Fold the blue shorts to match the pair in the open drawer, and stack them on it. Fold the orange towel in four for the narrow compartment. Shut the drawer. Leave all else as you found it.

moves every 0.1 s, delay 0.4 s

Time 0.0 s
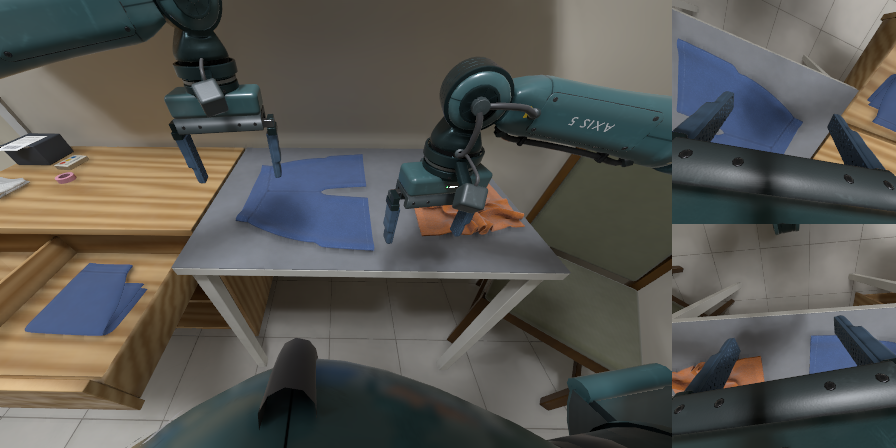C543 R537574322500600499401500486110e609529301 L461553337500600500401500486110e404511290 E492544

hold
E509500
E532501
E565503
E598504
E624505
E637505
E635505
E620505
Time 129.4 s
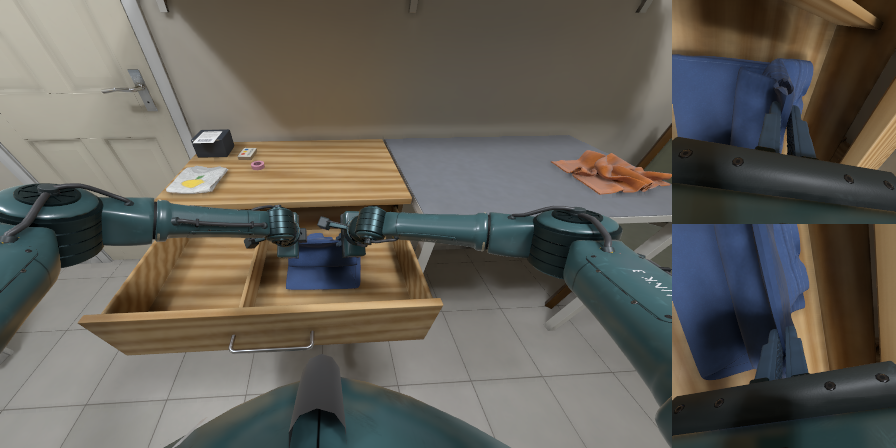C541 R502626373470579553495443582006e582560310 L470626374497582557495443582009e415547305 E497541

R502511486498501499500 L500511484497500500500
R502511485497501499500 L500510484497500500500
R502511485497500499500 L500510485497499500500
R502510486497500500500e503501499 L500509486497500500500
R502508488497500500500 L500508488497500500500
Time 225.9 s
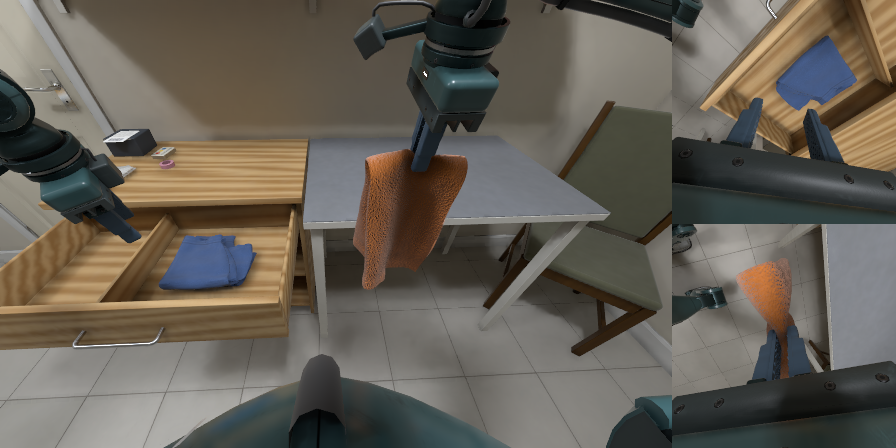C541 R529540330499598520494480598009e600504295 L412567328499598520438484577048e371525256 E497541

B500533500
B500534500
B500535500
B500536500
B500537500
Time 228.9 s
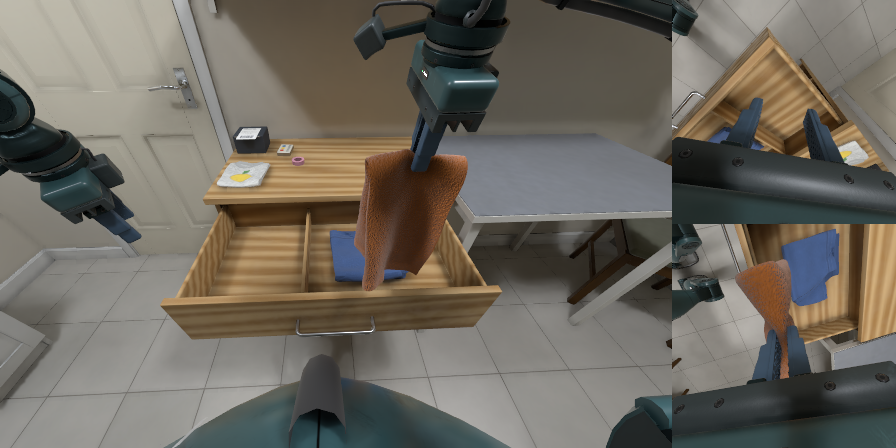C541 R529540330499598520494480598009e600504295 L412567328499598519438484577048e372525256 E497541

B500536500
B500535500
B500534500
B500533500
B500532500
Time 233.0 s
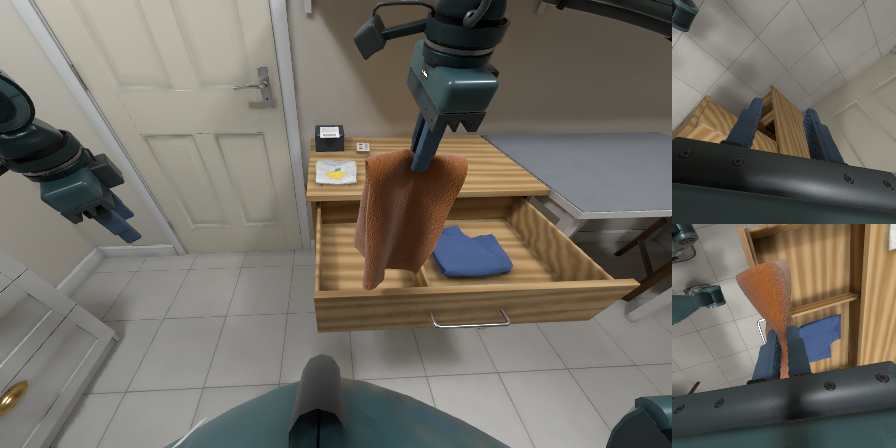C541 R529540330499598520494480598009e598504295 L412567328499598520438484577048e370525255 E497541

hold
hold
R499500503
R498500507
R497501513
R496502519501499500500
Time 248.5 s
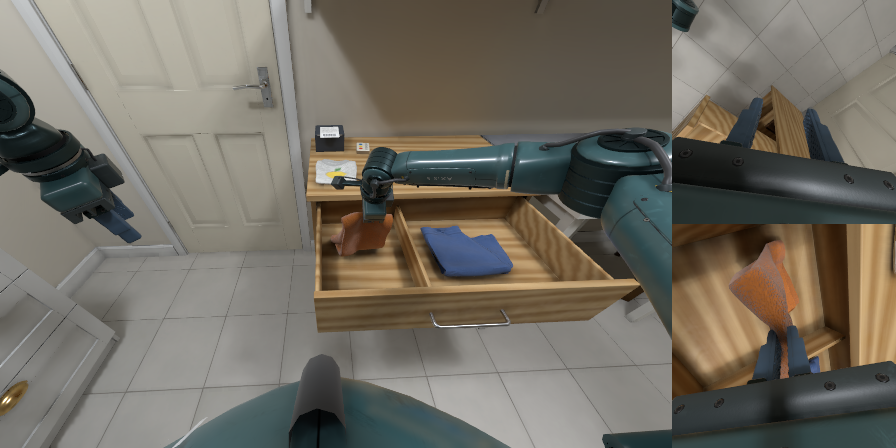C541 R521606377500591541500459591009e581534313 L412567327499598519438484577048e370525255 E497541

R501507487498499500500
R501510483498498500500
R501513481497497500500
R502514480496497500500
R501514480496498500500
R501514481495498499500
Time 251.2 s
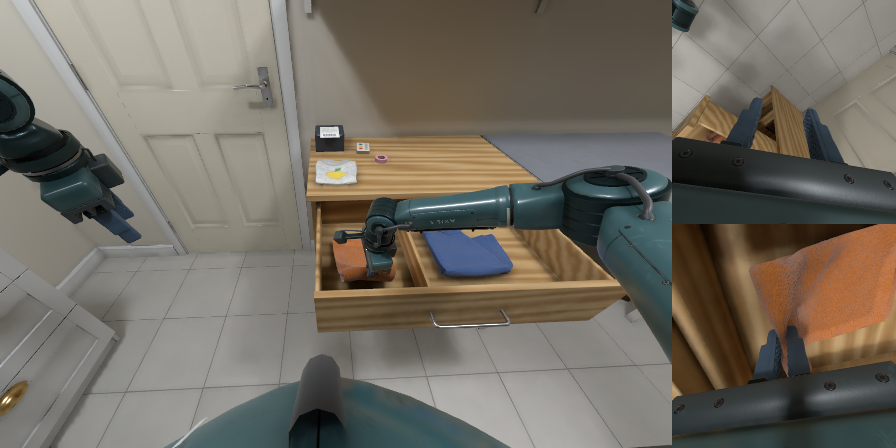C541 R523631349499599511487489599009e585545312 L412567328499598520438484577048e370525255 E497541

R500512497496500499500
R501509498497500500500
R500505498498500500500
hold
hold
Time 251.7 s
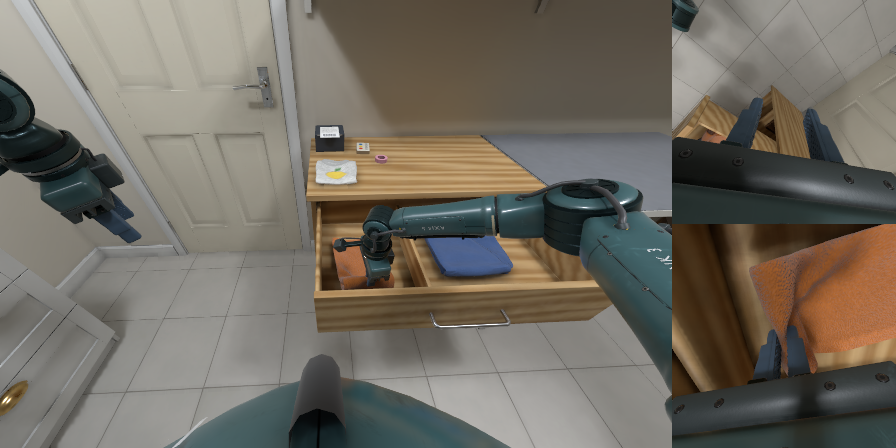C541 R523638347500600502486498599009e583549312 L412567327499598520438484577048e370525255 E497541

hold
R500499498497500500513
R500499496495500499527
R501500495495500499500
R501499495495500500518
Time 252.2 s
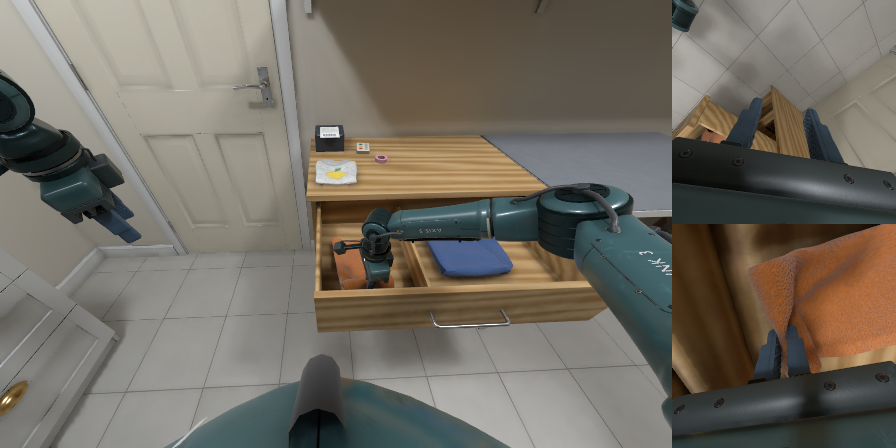C541 R523640346500600500486500599009e581551312 L412567328499598520438484577048e370525255 E497541

R501497496495500500500
R500495497497500499500
R499491499
R500487500e501490501
R500480501e503485501
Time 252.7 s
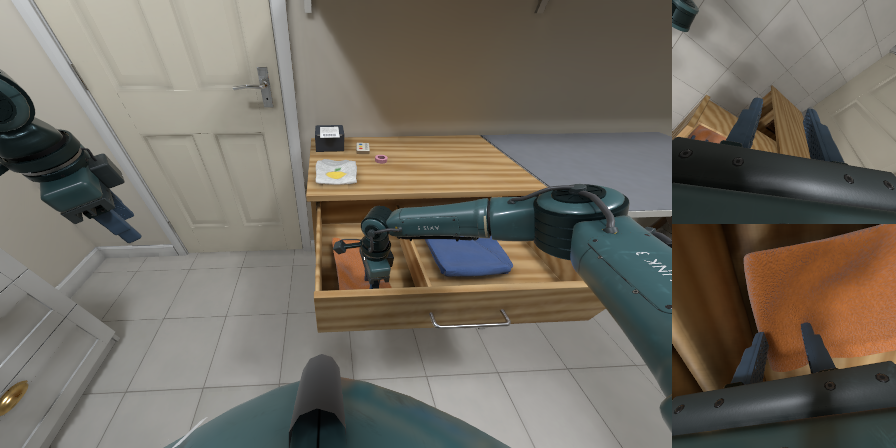C541 R523639344501600492486508599040e581552313 L412567328499598520438484577048e370525255 E497541

R500474500501500500500
R500472501502500500500
R500471502503500501500
R500472503503500501500
R500472503504501501500
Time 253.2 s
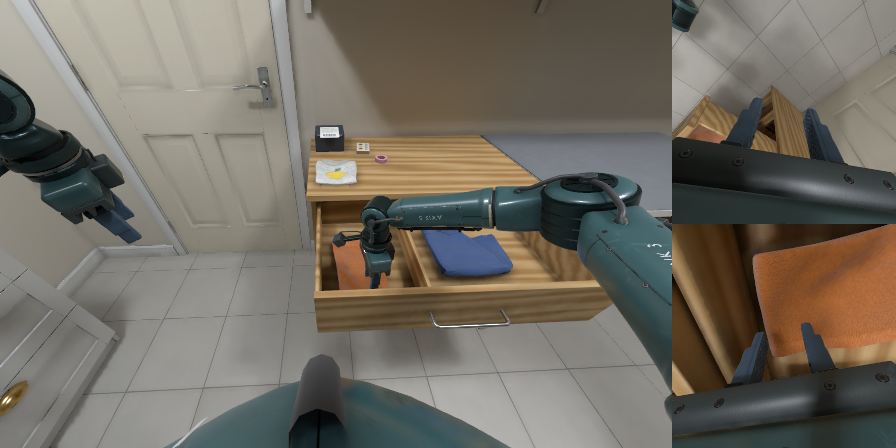C541 R523632344501600491486509599040e581547313 L412567327499598519438484577048e370525255 E497541

R499472503505501501500
R500472504506501500500
R500478504505501500500
R500485503504501501500
R500492501
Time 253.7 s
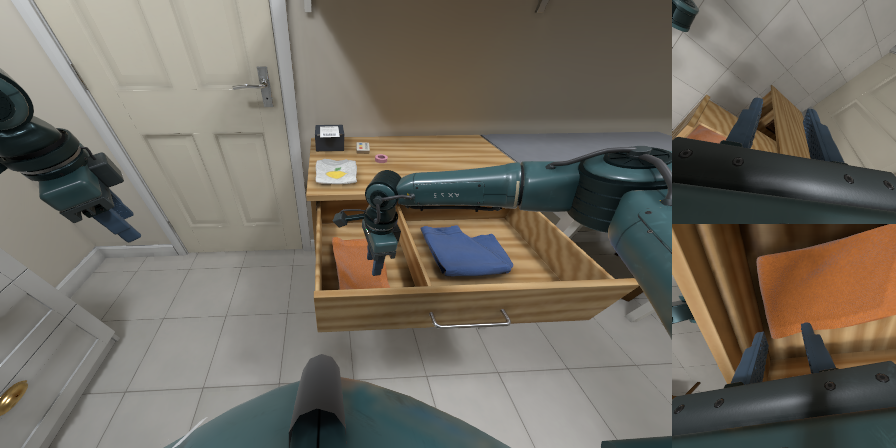C541 R523616345500600498487502599040e586539312 L412567328499598520438484577048e370525255 E497541

R500497500501500500500
hold
hold
R502497498501499500497
R505494495502499500489
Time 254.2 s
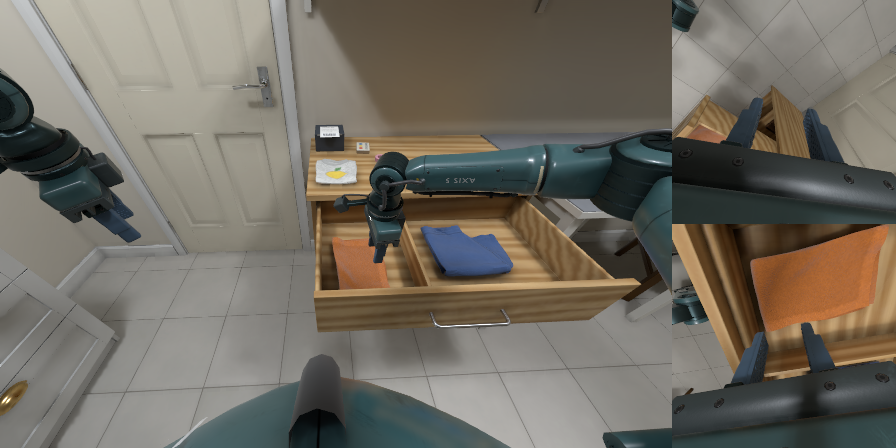C541 R523607346499600505488495599040e588533310 L412567328499598520438484577048e370525256 E497541

R509489490504499501500
R513486486506498501491
R517486483507497501500
R520489481507497501493
R522494479508497501500
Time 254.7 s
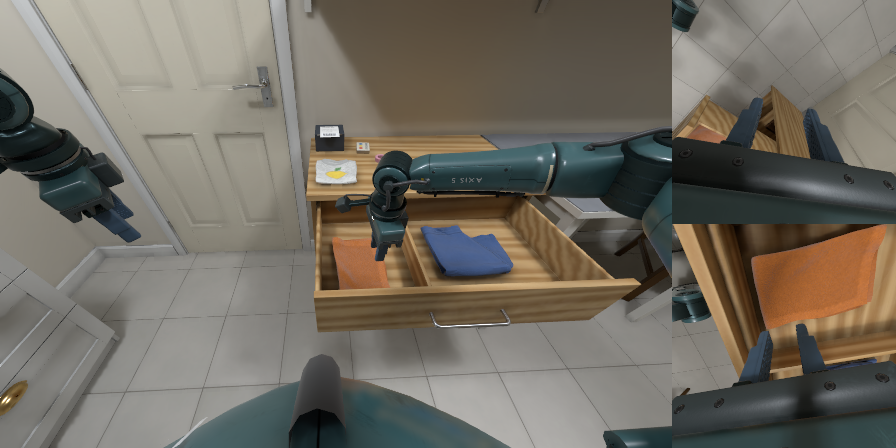C541 R524605345499600507487493599029e590532309 L412567327499598519438484577048e370525256 E497541

R523500477508497501495e530498476
R525503476508497501500
R526504476507497502494
R526505476507497502500
R525506478507497501500
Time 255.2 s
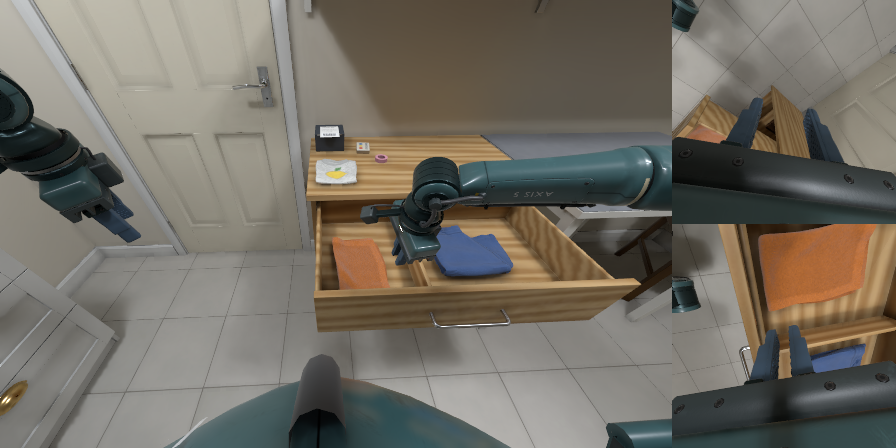C541 R535600335496598522482478596009e605529300 L412567328499598519438484577048e370525255 E497541

R524507484508497501500
R523509489507497502500
R522512493507497502500
R521516496507497502500
R519522498507497502500
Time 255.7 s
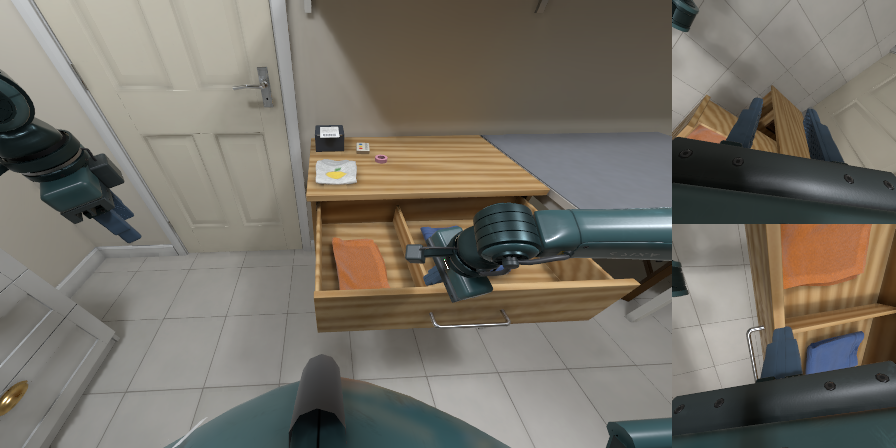C541 R548602323491593535477464590000e622533282 L412567328499598519438484577048e370525256 E497541

R518526499507497502500
R516528499507497502500
R514526500506497502500
R510520501504498501500
R506513500502499500500
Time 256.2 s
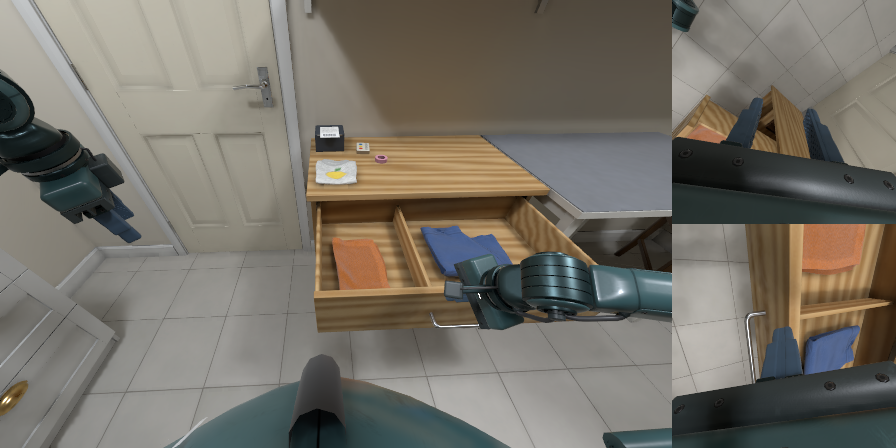C541 R560611320485587547474451583000e631540262 L412567328499598520438484577048e370525255 E497541

R503506500
hold
hold
hold
R499500502
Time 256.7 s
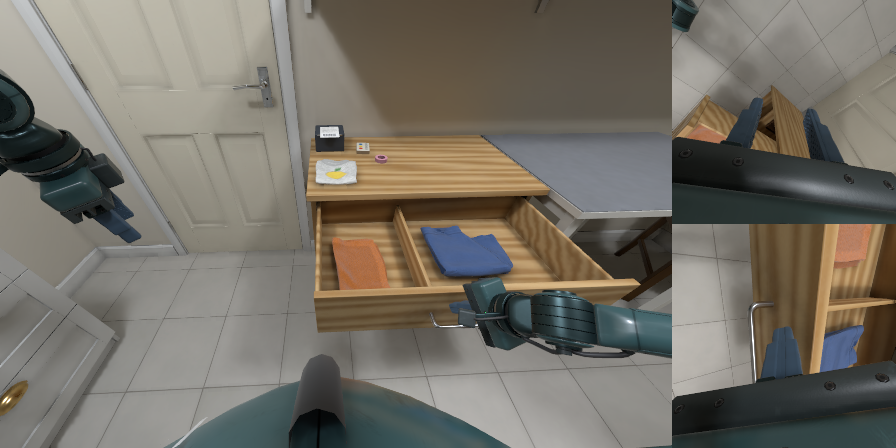C541 R565622320481583553472444578000e633543255 L412567327499598520438484577048e370525255 E497541

R499500504501500501500
R500500508
R500500511502500501500
R499500515
R499500517502500501500
R499501526504500501500
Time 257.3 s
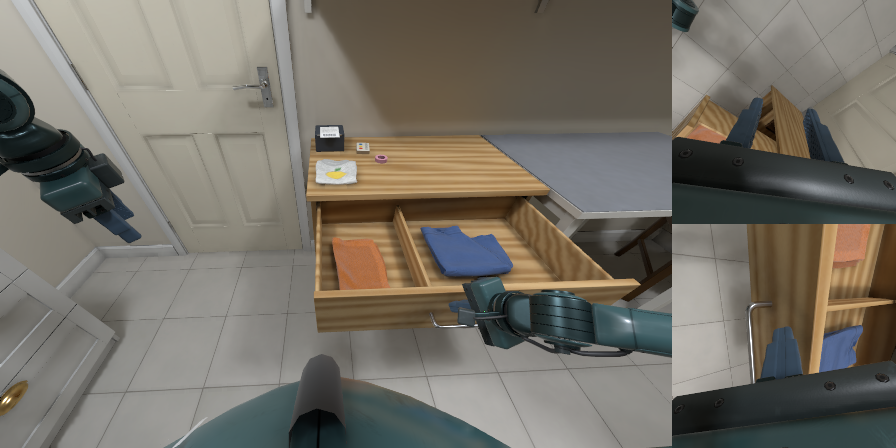C541 R565622320481582553472443578000e633543256 L412567327499598520438484577048e370525255 E497541

R499501532505500501500
R499501533505501501500
R499501534505501501500
R499501534505500501500
R500501534505500501500
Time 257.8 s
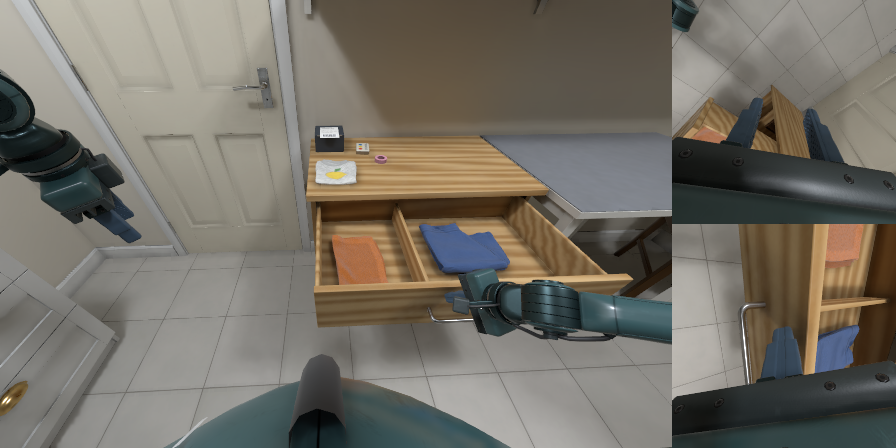C541 R565622328480580556474441576000e632543260 L412567328499598520438484577048e370525256 E497541

R500501534505500501500
R500501534505501501500
R500501534505501501500
R500501534505501501500e491501519
R500501534504501501500
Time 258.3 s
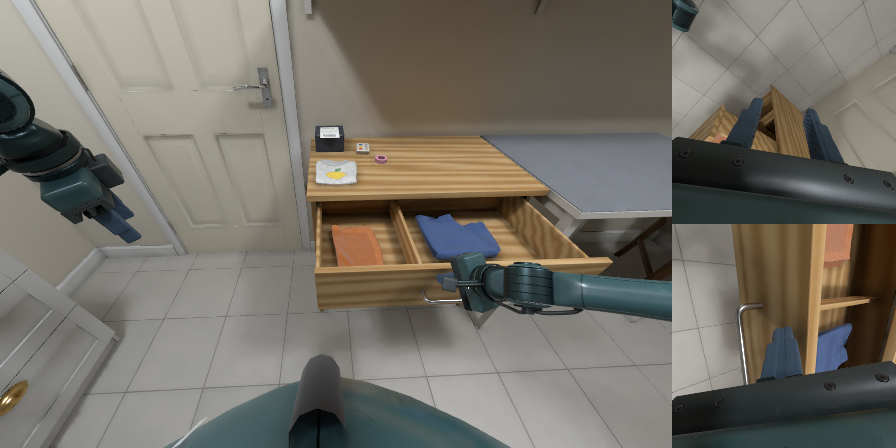C541 R564622341479576561476435572000e630544268 L412567328499598520438484577048e370525256 E497541

R500501533504501501500
R501501533505500501500
R501501533505500501500
R501501534504501501500e490510514
R501501534504502501500
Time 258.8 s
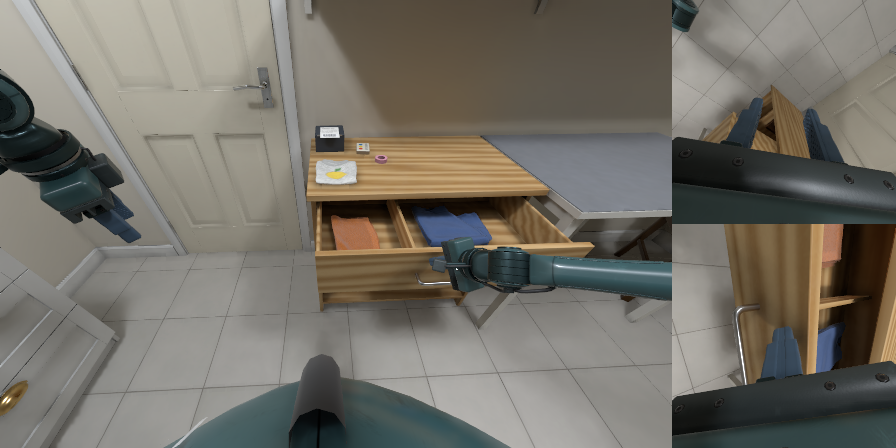C541 R564623355478572566478431569000e626545276 L412567328499598520438484577048e370525256 E497541

R501501533504501501500
R501502533504501500500
R501502533504501500500
R502501533504501501500
R502502533504502501500
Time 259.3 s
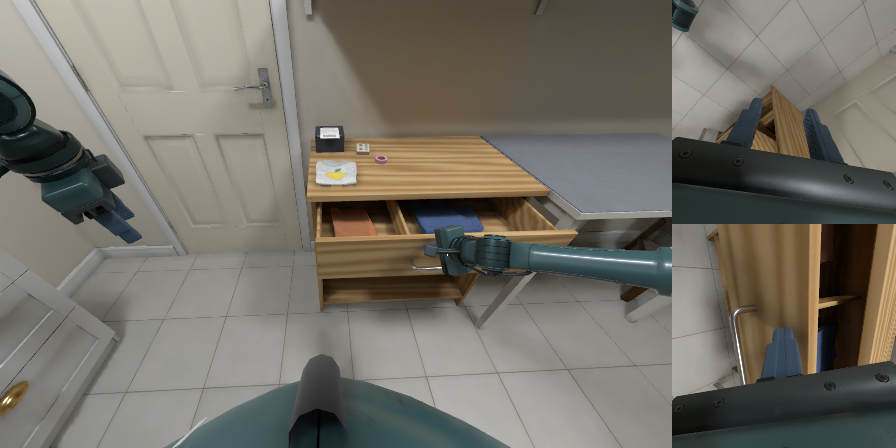C541 R563623368477567570480426564000e622549282 L412567328499598520438484577048e370525256 E497541

R502502533e487511513
R502502533503501500500e487511512
R502502532504501500500e486512512
R502502532504502501500e485510513
R503502530503502501500e485507513
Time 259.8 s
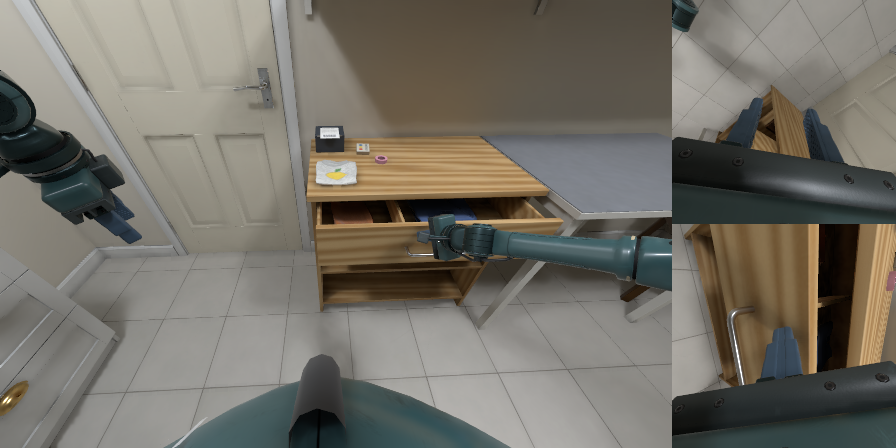C541 R562623381476563574482422560000e617552289 L412567328499598520438484577048e370525256 E497541

R503502528
R503502526502502500500
R503502524503502500500
R503501520
R504501516
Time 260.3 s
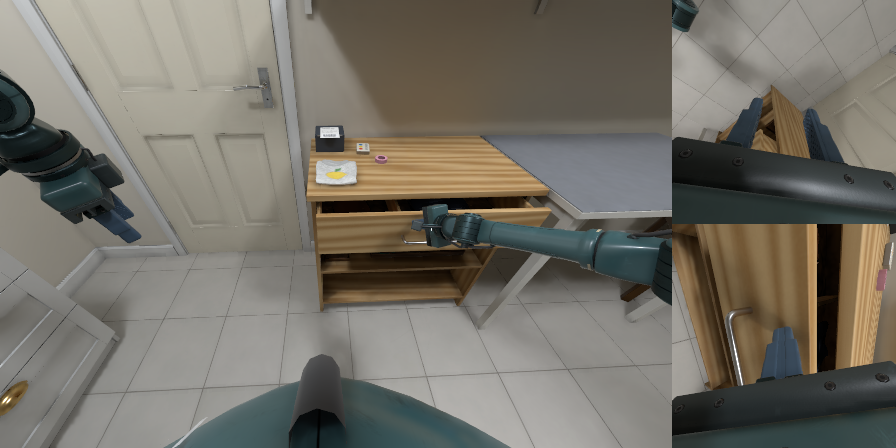C541 R562623393476559577483419557000e611556294 L412567328499598520438484577048e370525256 E497541

R504502513e493505504
Re495506502
hold
hold
hold
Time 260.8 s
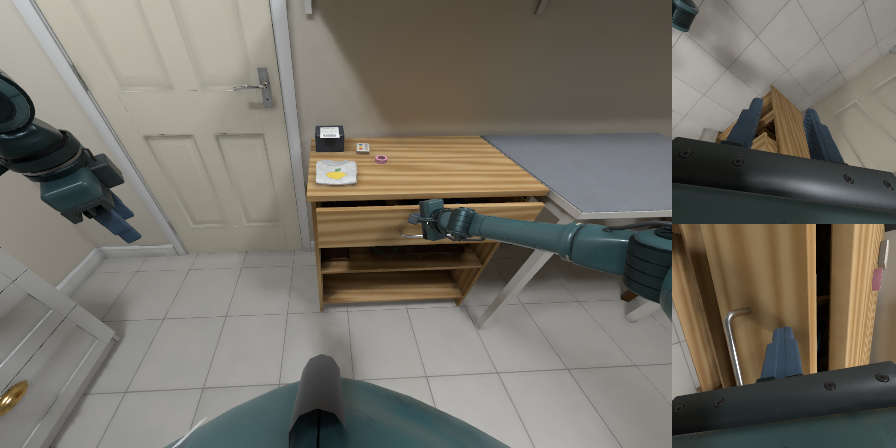C541 R561623400476557578484418555000e606557298 L412567328499598520438484577048e370525256 E497541

R504502508502501499500
R504502508503500499500
R503502509504499499500
R503502510505499498500
R502502512505499497500
R502502513505499497500
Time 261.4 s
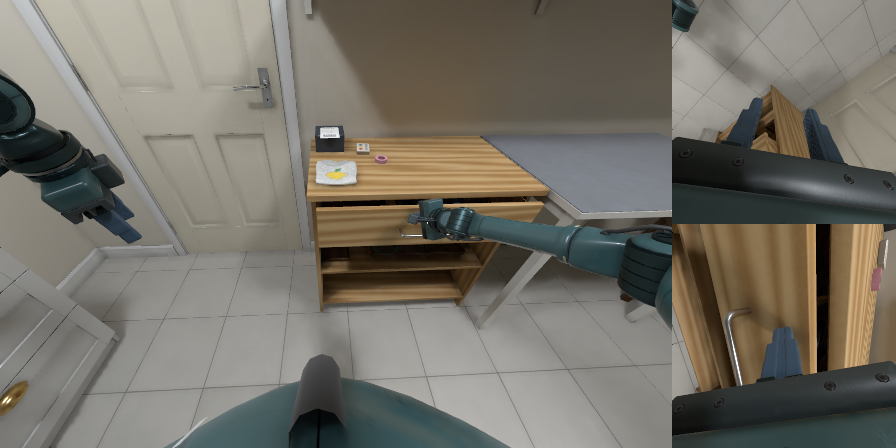C541 R561624401476557579484418554000e605559298 L412567328499598520438484577048e370525256 E497541

R502502514506498498500
R501503514506498498500e490517500
R501503515505499497500e488516502
R501503516505499497500
R500503516505498497500
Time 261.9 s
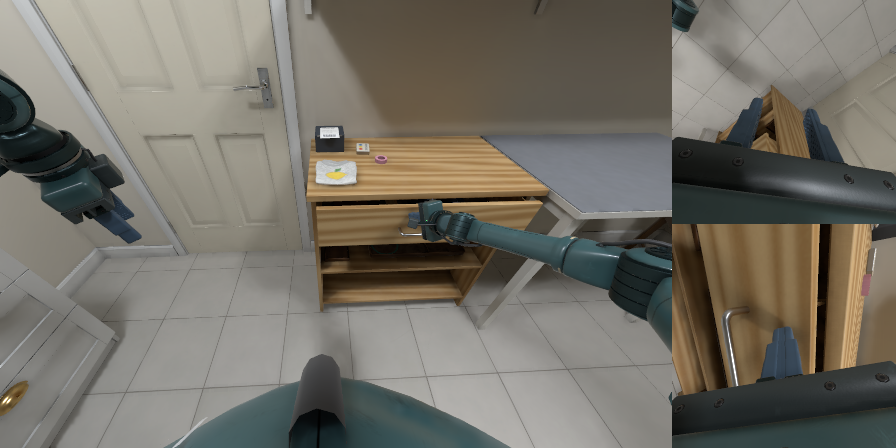C541 R561624402474551582480414547000e605565296 L412567328499598520438484577048e370525256 E497541

R500504516504498498500
R500504517504499498500
R500504519503499497500
R499504520503499497500
R499504520502499498500
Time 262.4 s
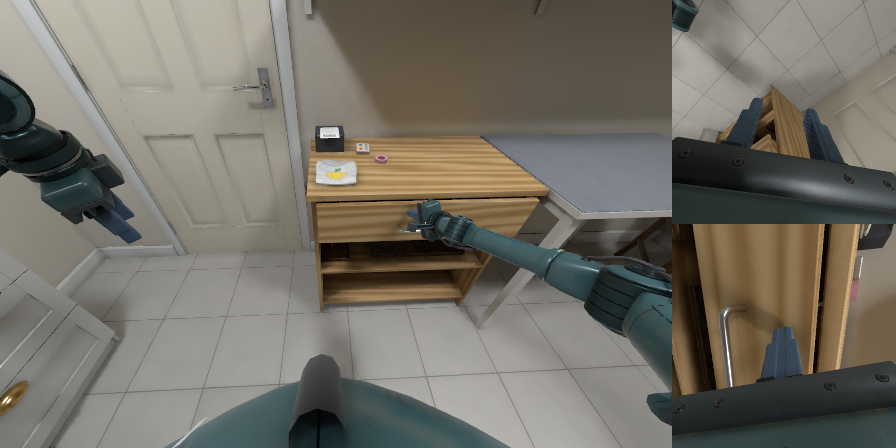C541 R561624407472542586475410536000e601572295 L412567328499598520438484577048e370525256 E497541

R499504517501500499500
R499504513501500499500
R499504509
R499504507499501499500
hold
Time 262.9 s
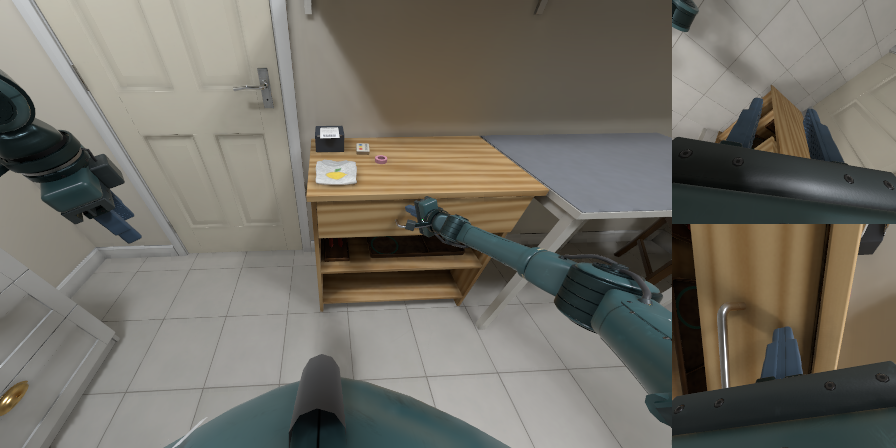C541 R561624414470537588471408528000e594575299 L412567328499598520438484577048e370525256 E497541

hold
R499504507
R499503509
R499503510
R499502510
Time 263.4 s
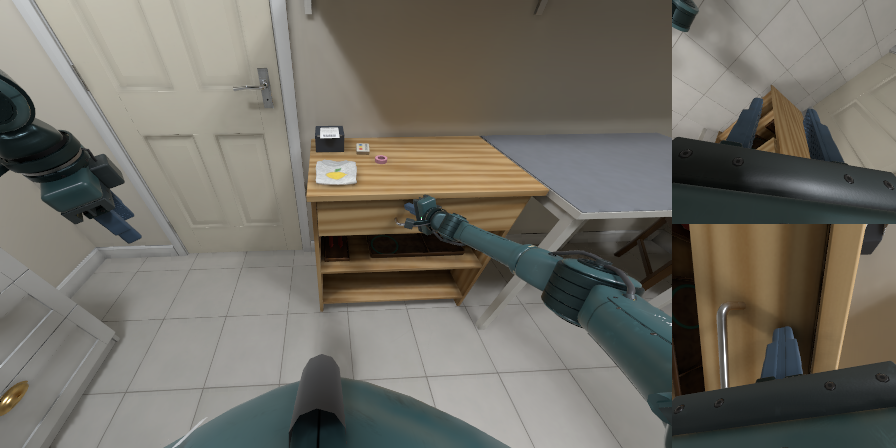C541 R561624416471535589471408527000e591575300 L412567328499598520438484577048e370525256 E497541

R499502510
R499502509
hold
R499502506
R499502506
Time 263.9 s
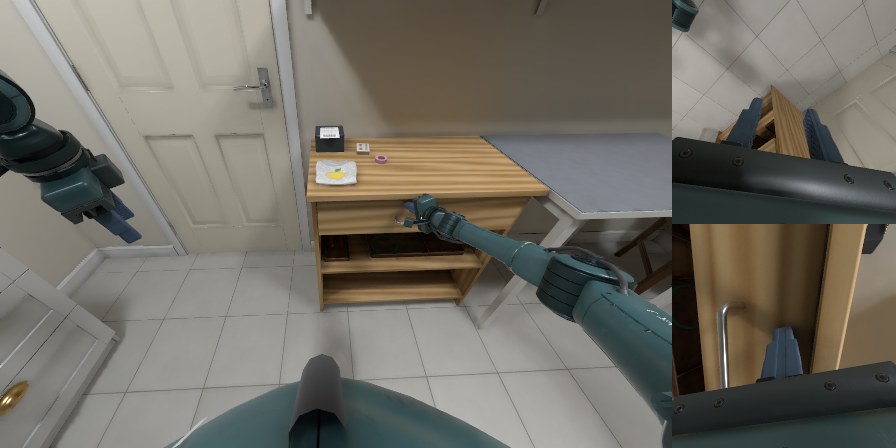C541 R561624418471536589470408527000e589574302 L412567328499598520438484577048e370525256 E497541

hold
R499502506
R499502508
R499503510
R498503512
R498503512
R499503512
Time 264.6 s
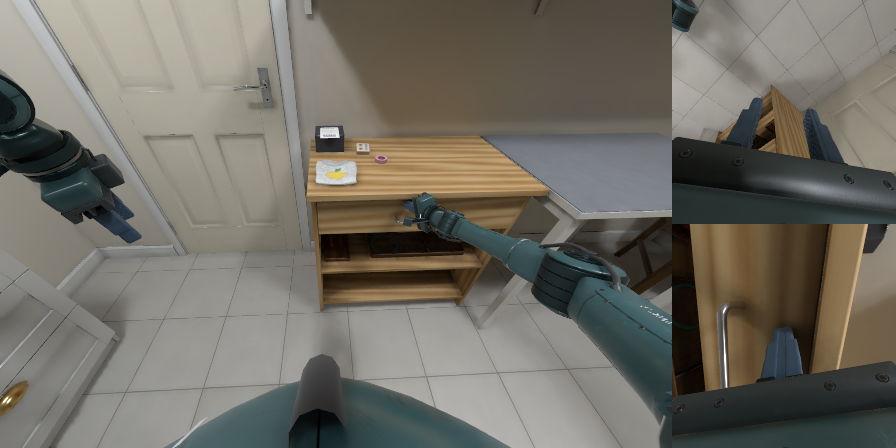C541 R561624419471536589470408527000e588573303 L412567328499598520438484577048e370525256 E497541

R499502514
hold
R500505503499500500510
R500505503499500500505
hold
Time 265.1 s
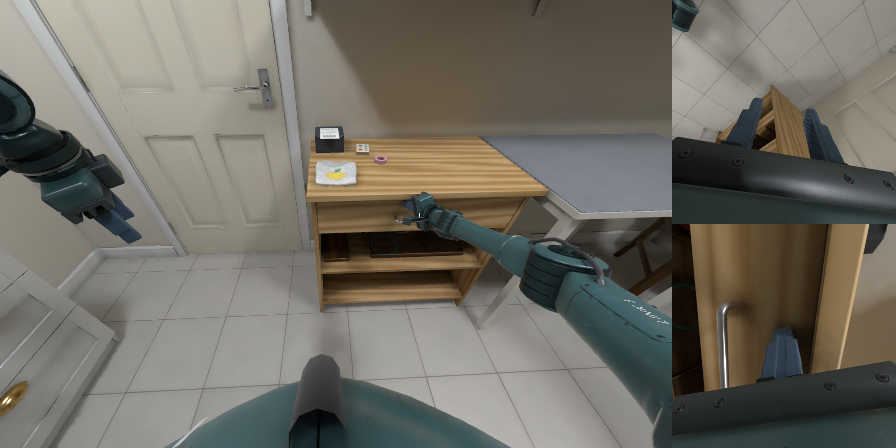C541 R561625421470536589470408527000e583573306 L412567328499598520438484577048e370525257 E497541

hold
hold
R499504504
R499503503
R499504501
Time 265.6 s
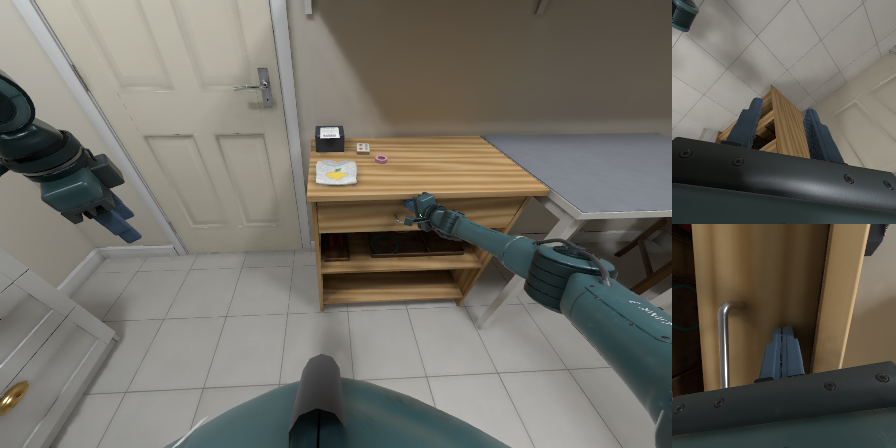C541 R561625420469535588470408526000e585573305 L412567328499598520438484577048e370525256 E497541

R499504497498501500500
R500503491497501500500
R502500485497502500500
R503498478496502500500
R502498475495502500500e530498482
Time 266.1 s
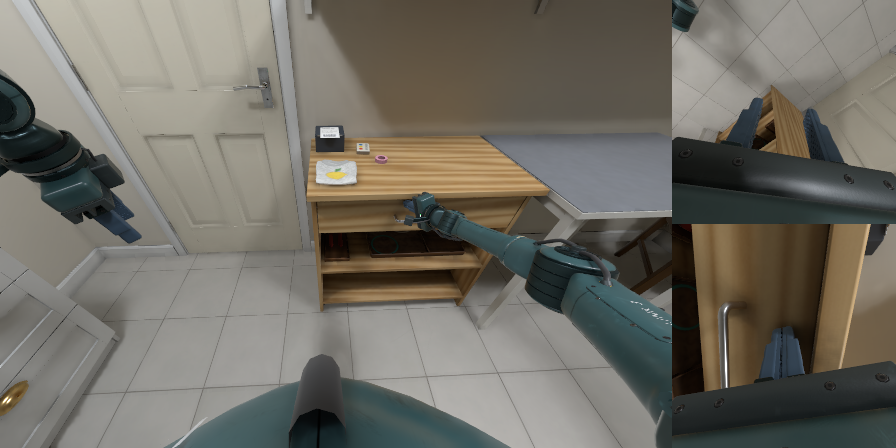C541 R561625420470535588470408526000e585573304 L412567328499598520438484577048e370525256 E497541

R502496474494502500500e527499481
R502495473493502500507e524500481
R502494473493501500500
R501493474493501500517
R501490475493502500500
